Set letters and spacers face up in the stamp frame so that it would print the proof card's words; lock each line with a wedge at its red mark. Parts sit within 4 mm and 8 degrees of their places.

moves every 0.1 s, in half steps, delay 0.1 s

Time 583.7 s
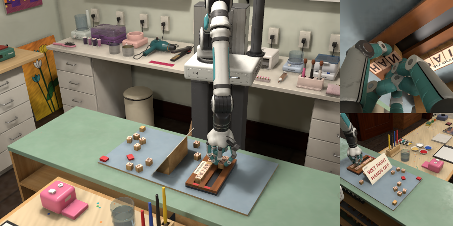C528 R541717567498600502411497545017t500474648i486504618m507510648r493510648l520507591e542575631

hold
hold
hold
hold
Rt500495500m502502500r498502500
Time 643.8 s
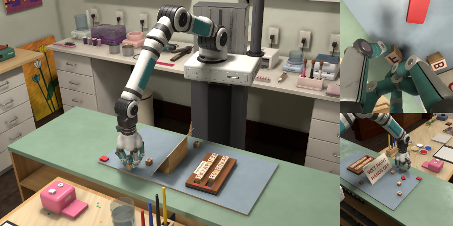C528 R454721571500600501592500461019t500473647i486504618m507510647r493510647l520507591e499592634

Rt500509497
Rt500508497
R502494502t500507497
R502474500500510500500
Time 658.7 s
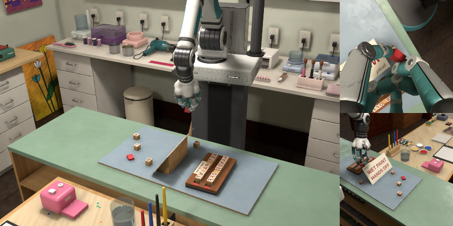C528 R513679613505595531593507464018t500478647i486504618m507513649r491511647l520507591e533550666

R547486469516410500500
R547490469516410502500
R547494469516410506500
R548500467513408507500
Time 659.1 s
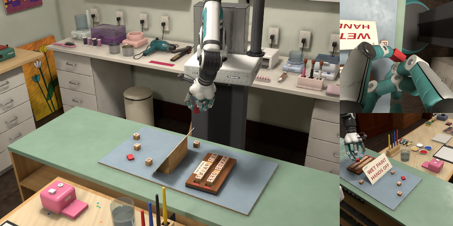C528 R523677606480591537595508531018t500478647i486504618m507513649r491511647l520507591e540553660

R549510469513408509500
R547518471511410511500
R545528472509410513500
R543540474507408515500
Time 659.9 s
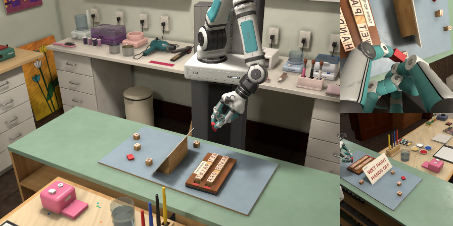C528 R540691592438577486489509599018t500478647i486504618m507513649r491511647l520507591e559557654

R510558497495438510500
R506558499493444509500
R504560500493448507500
R500560502493450507500
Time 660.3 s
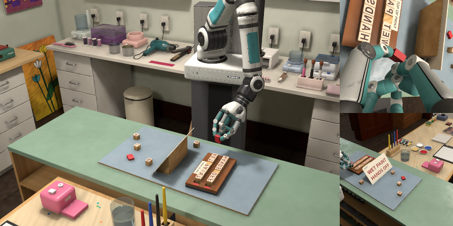C528 R543703590444571457446508584018t500478647i486504618m507513649r491511647l520507591e564562649

R500560502493452507500
R500562502491456505500
R500554502494464503500
R498530502496480500500
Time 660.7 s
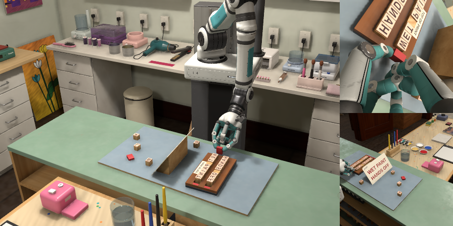C528 R544717590458566438421508561018t500478647i486504618m507513649r491511647l520507591e567572638

hold
R498498504
hold
hold
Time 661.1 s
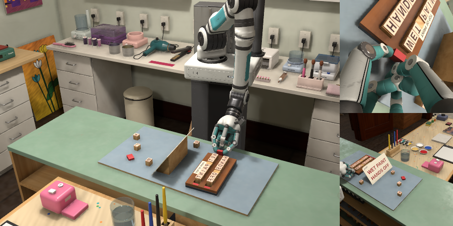C528 R544719590462566435418509557018t500478647i486504618m507513649r491511647l520507591e566576634

R500502500498504502500
R502506500498506504500
R502506500498508504500
R502504500498506504500
R500502502
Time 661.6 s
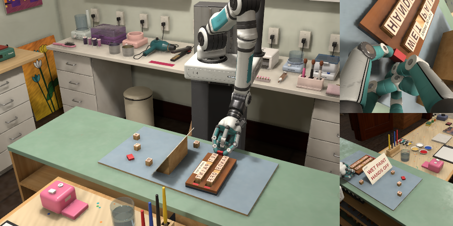C528 R544720589458564436420508560018t500478647i486504618m507513649r491511647l520507591e569579633

hold
hold
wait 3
R496498502
hold
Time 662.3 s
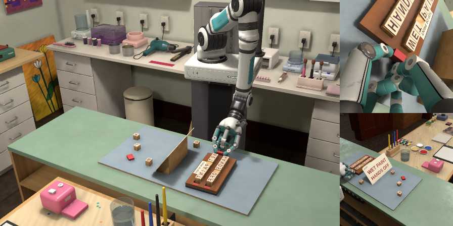C528 R544721589457563436421507560018t500478647i486504618m507513649r491511647l520507591e570579633

hold
hold
Rt500496500m505500500r499502500
Rt500495500
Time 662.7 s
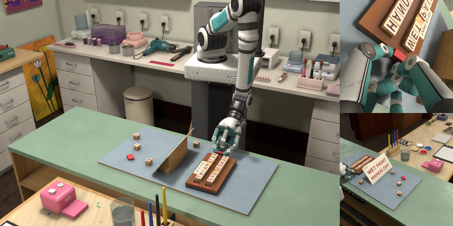C528 R544721589457563436421507560018t500478647i486504618m507513649r491511647l520507591e569579633

Rm505500500
Rt500495500m504501500
Rt500495500m501502500
Rt500495500m498501499
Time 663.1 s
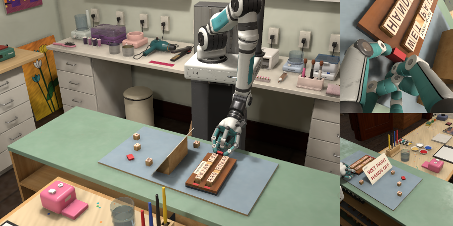C528 R544721589457563436421507560025t500473647i486504618m512513649r490513647l520507591e569579633

Rt500495500m497500499
Rt500495499
Rt500495500m498499499
Rt500498499m499499499
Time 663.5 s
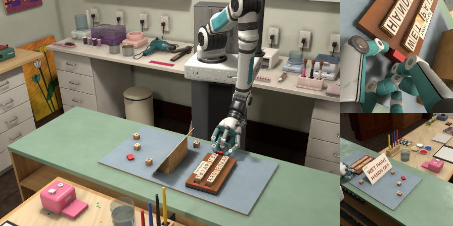C528 R544721589457563436421507560030t500466647i486504618m510514648r490513647l520507591e569579633

hold
Rt500499500
hold
hold
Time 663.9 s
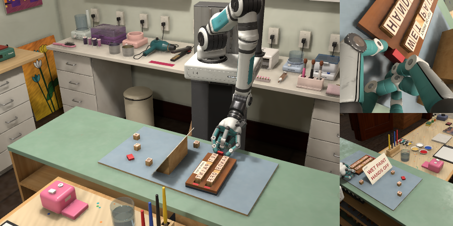C528 R544721589457563436421507560030t500464646i486504618m509513647r490513647l520507591e569579633

R498488502505524494500
R498478500509546491500
R504472496509556487500
R504474498510558485500
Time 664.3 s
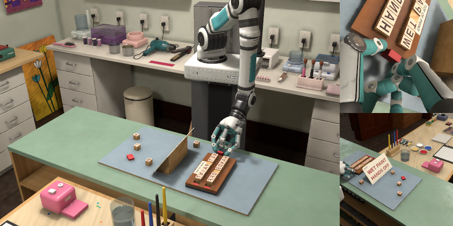C528 R543719589449567445432508573030t500463647i486504618m509513647r490513647l520507591e570576636

R502478498510558483500
R500480498508560483500
R498478496506566481500
R500478498506570479500
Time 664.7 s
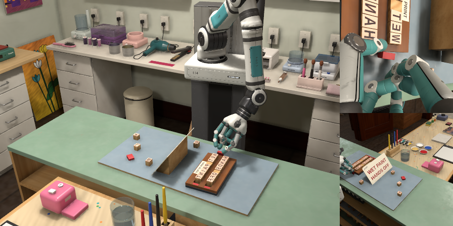C528 R543714589440576474469508595030t500463647i486504618m509513647r490513647l520507591e567571639

R500478498502576476500
R498476498499584474500
R498476498495588473500
R498476498491588473500
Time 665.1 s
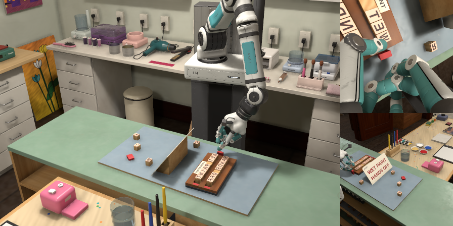C528 R544710589449586506525507597030t500463647i486504618m509513647r490513647l520507591e561570638

R498476500487588474500
R498476498484586478500
R500482496480586482500
R505494492478586484500
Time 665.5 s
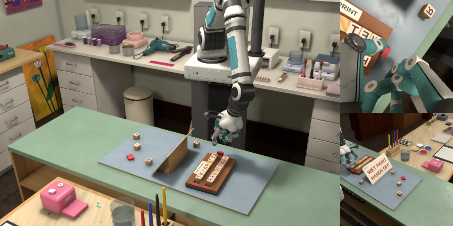C528 R544705588479595522583505555030t500463647i486504618m509513647r490513647l520507591e549566640

R505508494475586487500
R502518498473586491500
R500526502472582495500
R500530504476574500500
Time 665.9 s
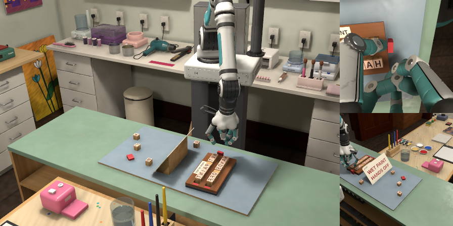C528 R546707587497599513600503501030t500463647i486504618m509513647r490513647l520507591e546565642

R500524504484552500500
R500512504492524501500
hold
hold
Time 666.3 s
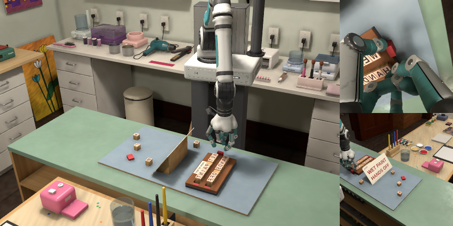C528 R546712586500600501593500463030t500463647i486504618m509513647r490513647l520507591e545564642

hold
R498514502500502500500
R496528500
R498532500
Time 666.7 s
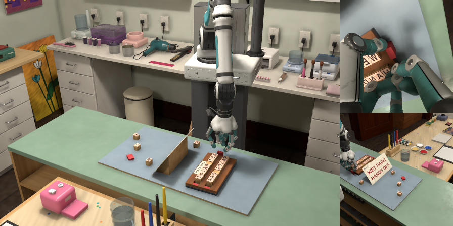C528 R546714587500600501593501462030t500463647i486504618m509513647r490513647l520507591e545565641

R498524502
R500512502
hold
R500500502
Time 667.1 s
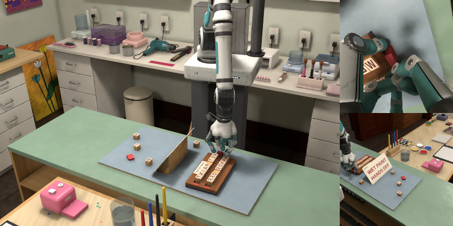C528 R546719586500600501593501462030t500463647i486504618m509513647r491513646l520507591e545568638

Rr498500501
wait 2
Rt500502502m499498500r501497500
hold
Rt500502502
Rt500505500
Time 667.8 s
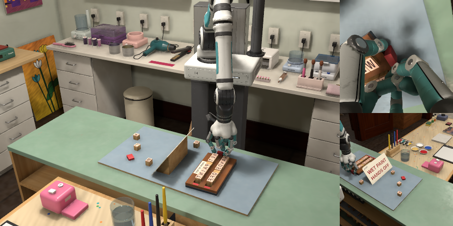C528 R546719586500600501593501462026t500465648i486504618m509512647r492511646l520507591e545568637

Rt500506500
Rt500507499
Rt500507499
Rt500509497
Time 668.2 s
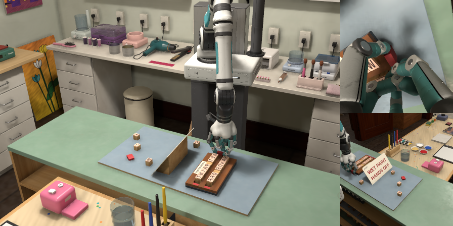C528 R546719586499600501593501462021t500471648i486504618m508511647r493510646l520507591e545568637

Rt500509497r500499500
Rt500509497
Rt500509497
hold
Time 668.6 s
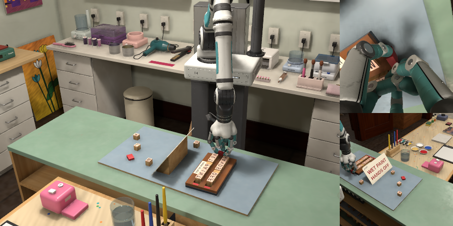C528 R546719586499600501593501462019t500478647i486504618m508511647r492513647l520507591e545568638

R498496502
R498476502498504500500t500505498
R498454500498514498500
R496428498496540496500
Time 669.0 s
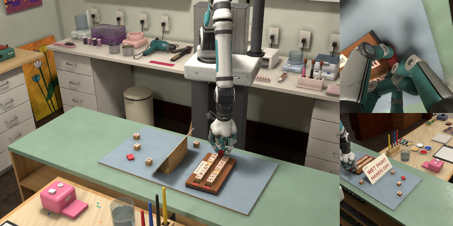C528 R546716586500600500592500460019t500479647i486504618m508511647r491515648l520507591e545567639

R491418491495566493500
R482436478494580495500
R474464463494584495500
R469484451492586497500
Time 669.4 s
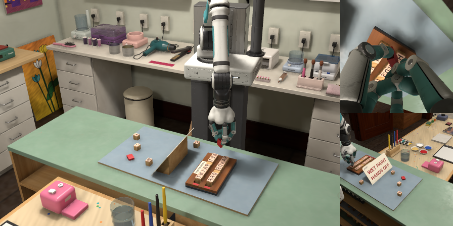C528 R543702582502600496563495422019t500479647i486504618m508511647r491514648l520507591e543560648

R467494448490588497500
R469498453490588499500
R468498455490588501500
R470498455490586503500
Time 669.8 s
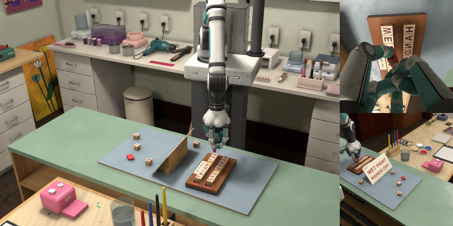C528 R536701570497599488496488401019t500479647i486504618m508511647r491514648l520507591e541562645

R470500457492584503500
R472498457491582505500
R472498457491582505500
R472498455493584507500
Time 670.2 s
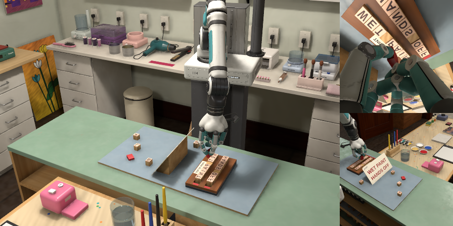C528 R530701561488598487447482417019t500479647i486504618m508511647r491514648l520507591e541565641

R469498451493586507500
R465498446495588510500
R464498444497590510500
R464504442497586510500
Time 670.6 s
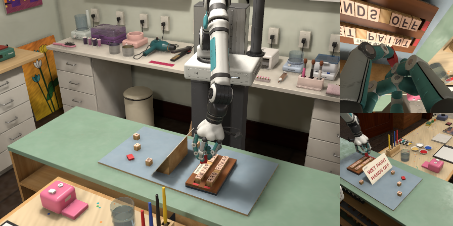C528 R523701550476597496409476465019t500479647i486504618m508511647r491514648l520507591e541573633

R464514444499580510500
R472528459499566508500
R486540478499548506500
R494532495500526504500
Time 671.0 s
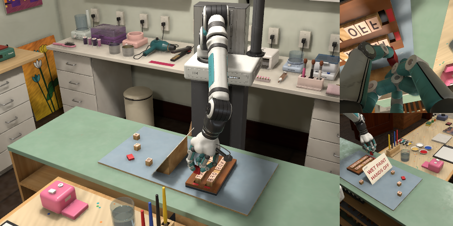C528 R517706540471595510406470516019t500479647i486504618m508511647r491514648l520507591e539590621

R500514502500510502500
R500500502498502500500
hold
hold
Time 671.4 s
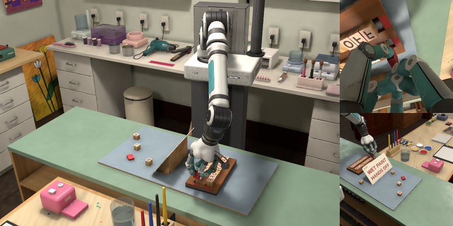C528 R516709539471595512408469524019t500479647i486504618m508511647r491514648l520507591e539595619

R500506502500500502500
R500516504501500506500
R500520504503500506500
R500516502
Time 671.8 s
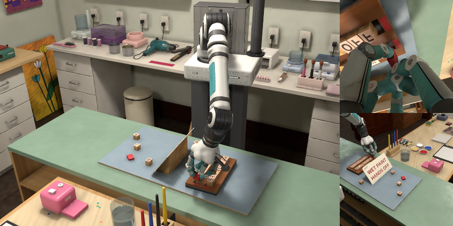C528 R516711540469594513409466524019t500479647i486504618m508511647r491514648l520507591e540597618

R502510502
R504504500
R500502502497500494500
R493502505492500483500
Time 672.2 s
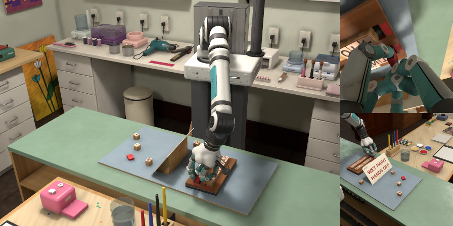C528 R517714539468594514409466524019t500479647i486504618m508511647r491514648l520507591e540599617

R487506507486500476500
R487508507486500476500
R491508507492500483500
R496502504495500491500
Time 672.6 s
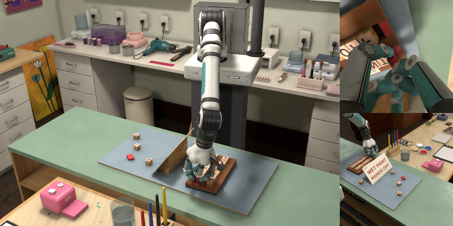C528 R516716540483598506405482526019t500479647i486504618m508511647r491514648l520507591e536595619

Rt500498500
R498498504t500496500
Rt500496500m501502500r499498499
Rt500495500r497502500
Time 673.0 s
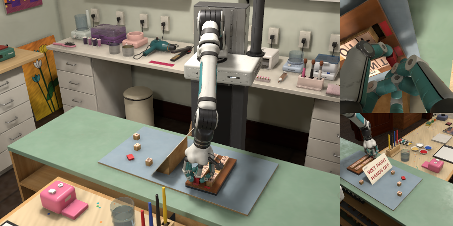C528 R515716540485599504405485526020t500475647i486504618m508511647r491512648l520507591e534594620

Rt500495500r498502500
Rr498502500
Rt500495500r500500499
Rt500495500r501500499
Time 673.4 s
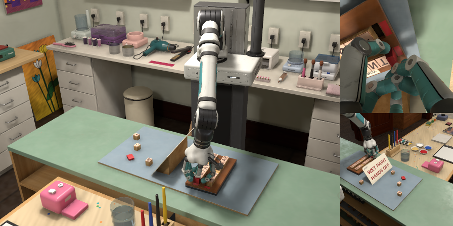C528 R515716540485599504405485526027t500470647i486504618m509513647r489514647l520507591e534594620

Rr501499499
Rt500495500
Rt500495499
hold
Rt500495499
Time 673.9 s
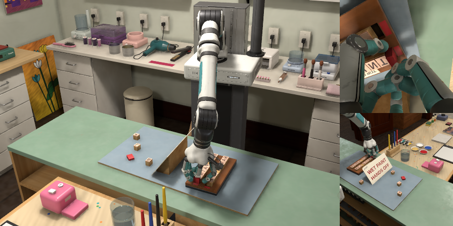C528 R515716540485599504405485526029t500465646i486504618m509513647r490513646l520507591e534594620

hold
Rt500496501
Rt500497503
Rt500500502
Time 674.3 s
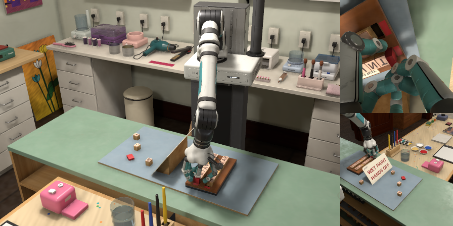C528 R515716540485599504405485526030t500464645i486504618m509513647r490513646l520507591e534594620

R500482504500496500500t500502502
R497454506496490500500t500501502
R487420513490482501500t500500502
R473394523486474501500t500498501
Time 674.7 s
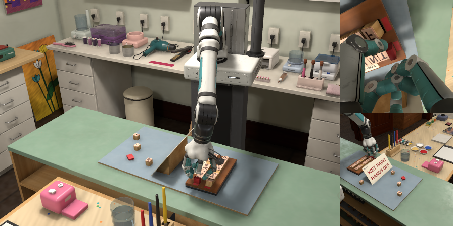C528 R515710540485599502404485522029t500465648i486504618m509513647r490513646l520507591e534591621

R450396541482470498500t500498499
R425416561480466498500
R412448571478468498500
R414478570480470496500t500500499
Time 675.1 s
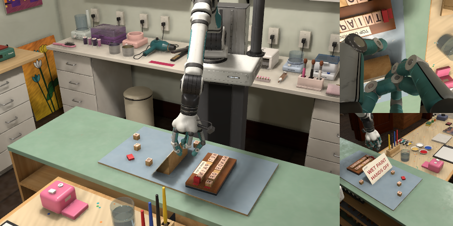C528 R503691550487598485401487501031t500463647i486504618m509513647r490513646l520507591e531570637

R419498566483472494500
R428508557483474494500
R437512550484478496500
R443516546486478497500
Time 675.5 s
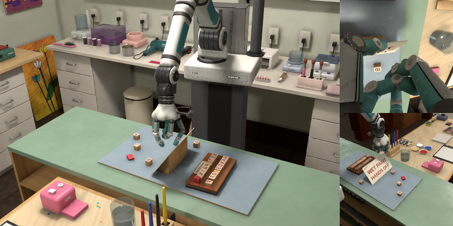C528 R487691562496595470402490484030t500463646i486504618m509513647r490513646l520507591e522562649

R445518547486478495500
R441520546487478493500
R441522546487478493500
R439524546487478493500
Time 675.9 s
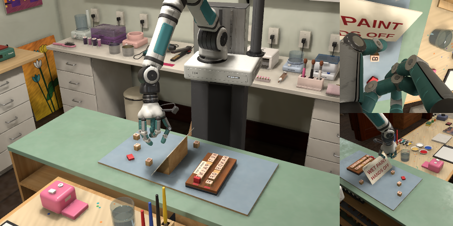C528 R475695571505592461405492470030t500463646i486504618m509513647r490513646l520507591e513563653

R430532555485476492500
R413542567483474490500
R404554575483474488500
R406560571485478488500
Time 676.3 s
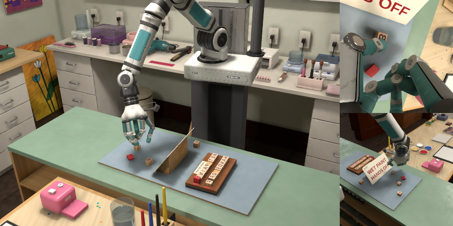C528 R459703583519586453411494454030t500463646i486504618m509513647r490513646l520507591e499569656

R430560553489484491500
R461554530492488495500
R485536512
hold
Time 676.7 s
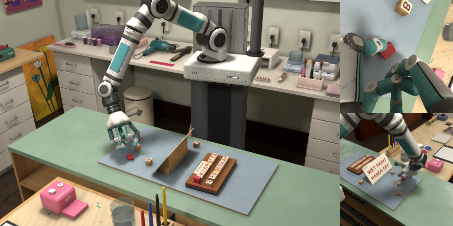C528 R446715592530581449417496445030t500463646i486504618m509513647r490513646l520507591e482583659

R502500502500500500500
hold
hold
R502508498
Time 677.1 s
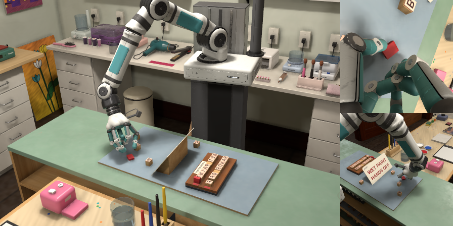C528 R446716593530581449417496445030t500463646i486504618m509513647r490513646l520507591e480585659

R504522496
R506530497
R504528496
R502518498
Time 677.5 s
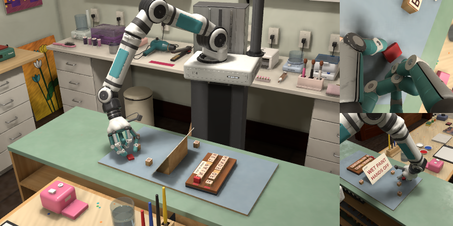C528 R447721592530581449417496445030t500463646i486504618m509513647r490513646l520507591e479589657

R502506500
hold
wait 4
R504498502
hold
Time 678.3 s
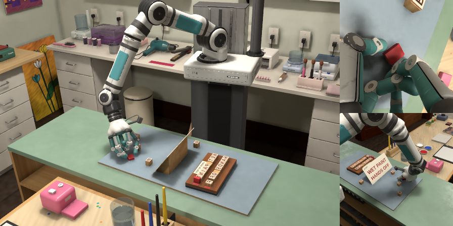C528 R447722592530581449417496445030t500463646i486504618m509513647r490513646l520507591e479590657

R502498500
hold
hold
Rt500502502m499498500r502498500
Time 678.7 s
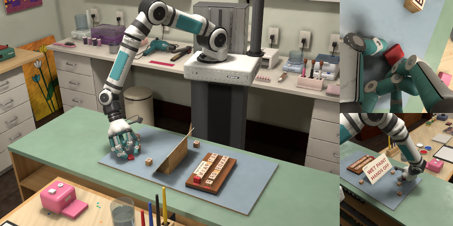C528 R447722591530581449417496445030t500463646i486504618m509513647r490513646l520507591e479590657

hold
Rt500502502r502498500
Rt500504501r502498500
Rt500505500r502498500
Rt500506499r502498500
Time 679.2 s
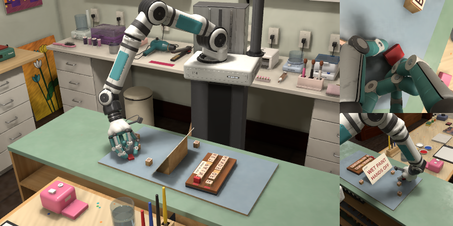C528 R447722591530581449417496445026t500466649i486504618m509512647r492511647l520507591e479590657

Rt500507499r501498500
Rt500507498r502497499
Rt500509497r502497499
Rt500509497
